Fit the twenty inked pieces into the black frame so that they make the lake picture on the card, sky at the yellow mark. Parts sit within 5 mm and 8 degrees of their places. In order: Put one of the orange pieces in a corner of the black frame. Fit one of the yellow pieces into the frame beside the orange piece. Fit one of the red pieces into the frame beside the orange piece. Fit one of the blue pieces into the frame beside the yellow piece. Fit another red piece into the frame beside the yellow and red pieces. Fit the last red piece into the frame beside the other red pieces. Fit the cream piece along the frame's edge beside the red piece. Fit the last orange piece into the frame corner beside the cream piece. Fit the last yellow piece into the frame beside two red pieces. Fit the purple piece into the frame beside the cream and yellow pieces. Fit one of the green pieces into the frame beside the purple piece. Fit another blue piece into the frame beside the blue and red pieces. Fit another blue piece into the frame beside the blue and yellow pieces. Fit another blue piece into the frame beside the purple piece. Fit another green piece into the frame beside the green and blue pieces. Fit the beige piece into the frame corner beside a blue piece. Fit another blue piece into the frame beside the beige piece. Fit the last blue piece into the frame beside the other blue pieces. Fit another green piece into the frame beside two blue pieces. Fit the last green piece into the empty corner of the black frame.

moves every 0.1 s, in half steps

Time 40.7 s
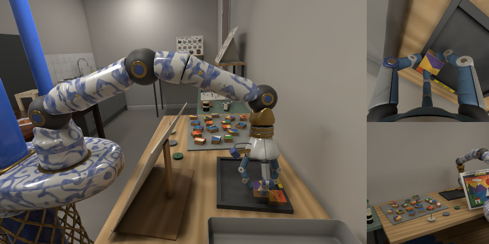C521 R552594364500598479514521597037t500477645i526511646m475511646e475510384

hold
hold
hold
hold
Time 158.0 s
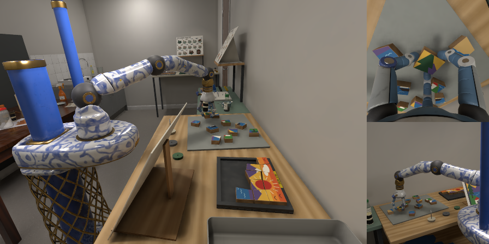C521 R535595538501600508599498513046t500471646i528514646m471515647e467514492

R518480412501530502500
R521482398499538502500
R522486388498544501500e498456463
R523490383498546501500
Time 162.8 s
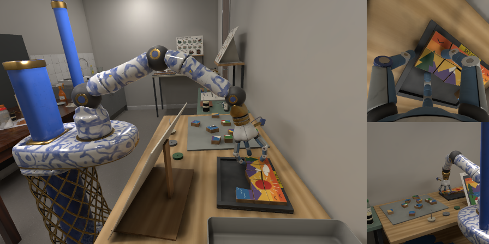C521 R563601415527596491488494401061t500462646i534519646m466519646e477507448

R499464511t500496500i502502500m498502500
R499466534499490502500i504502500m497503500
R500474558499478504500m497502500
R501480583500464508500e494490531
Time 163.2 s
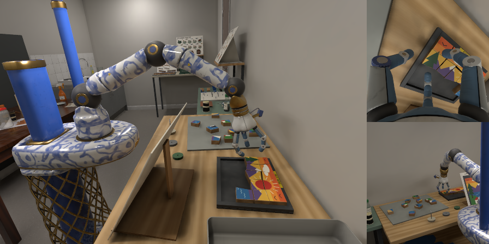C521 R563594423526596493496494400067t500459646i536521646m464521646e475502451

R498484596499452511500
R499486606499446511500
R500490608499444511500
R500494610496442509500
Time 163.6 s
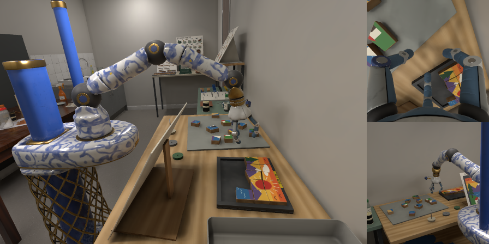C521 R562591446520598500536493407068t500458646i537521646m464521646e475502458

R501496612495442510500
R500498608494442510500
R499502604494442508500
R500506594493442506500
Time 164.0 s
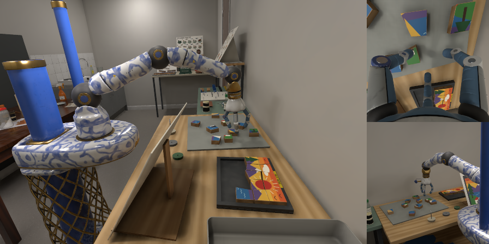C521 R562591470512599502574492433068t500458646i537521646m464521646e476508466

R500508579493444506500
R501510560493452504500
R501512546495462504500
R500512529496476501500
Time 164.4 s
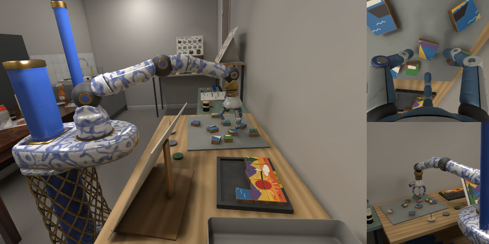C521 R561593485508600500594493465068t500458646i537521646m464521646e478517471

R499512513498488501500
hold
R500502500
hold
hold
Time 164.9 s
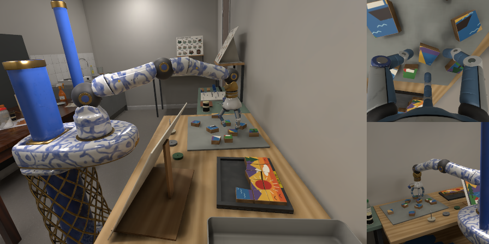C521 R561595487508600499595493471068t500458646i537521646m464521646e478519471

R498510499499498498500
R495524497
R495530497501500498500
R498532499t500502500i498499500m502499500
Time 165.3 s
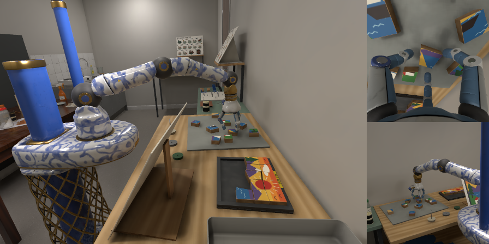C521 R561599486509600499595491471068t500458646i537521646m464521646e478518472

R500524500t500507500i493496500m507496500
R500516500t500511500i490494500m510494500
R500506500t500510500i490494500m510495500
Rt500501500i497498499m503499499
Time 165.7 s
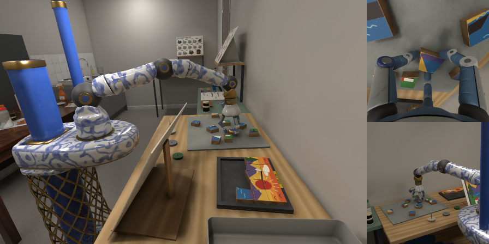C521 R561603486509600500595491471051t500468646i531517647m470517647e478520472

Rt500501499i494497498m506497498
Rt500501499i493497497m507497497
hold
hold
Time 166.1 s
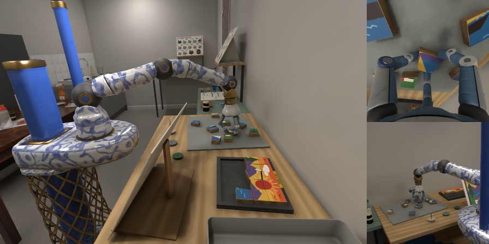C521 R561603486509600500595491471049t500470645i530515646m470514646e478520472

Ri493499499
R500494500
R500484500
R499472498
R499464496
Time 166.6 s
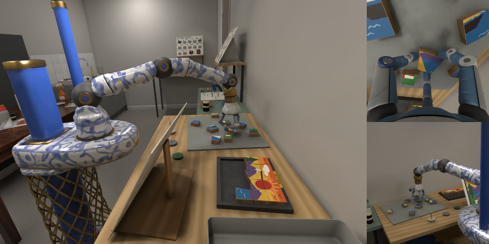C521 R561599486509600500595491471049t500470645i530515646m470514646e478518472

R496462478500506500500
R492466448500514500500
R488474420501526502500
R485480398499540502500
